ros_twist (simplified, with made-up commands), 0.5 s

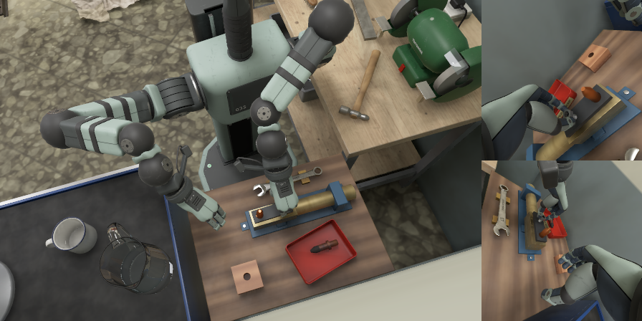R 411 -225 139, 1 -1 -100, 81 59 0, 52, tips 13 7 105, 18 72 105, 4 72 106, -10 72 102. L 453 -53 98, 0 1 -100, -100 2 0, 5, tips 13 -27 105, 13 -51 105, 6 -38 52, -8 -36 47. Base. Camera 664 -186 937, -40 9 -91, 35 93 -6

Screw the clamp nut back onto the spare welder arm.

right_twist: {linear: {x: 0.000, y: 0.000, z: 0.000}, angular: {x: 0.00, y: 0.00, z: 0.00}}
right_gripper: {position: 0.053}
right_thumb: {thumb_x: 0.000, thumb_y: 0.000, thumb_z: 0.000}
right_index: {index_x: 0.000, index_y: 0.000, index_z: 0.000}
right_middle: {middle_x: 0.000, middle_y: 0.000, middle_z: 0.000}
right_ring: {ring_x: 0.000, ring_y: 0.000, ring_z: 0.000}
left_twist: {linear: {x: -0.001, y: 0.002, z: -0.020}, angular: {x: 0.00, y: 0.00, z: -0.05}}
left_gripper: {position: 0.000}
left_thumb: {thumb_x: 0.002, thumb_y: -0.002, thumb_z: -0.002}
left_index: {index_x: 0.000, index_y: 0.000, index_z: 0.000}
left_middle: {middle_x: 0.000, middle_y: 0.000, middle_z: 0.000}
left_ring: {ring_x: 0.000, ring_y: 0.000, ring_z: 0.000}
cmd_vel: {linear: {x: 0.000, y: 0.000}, angular: {z: 0.000}}
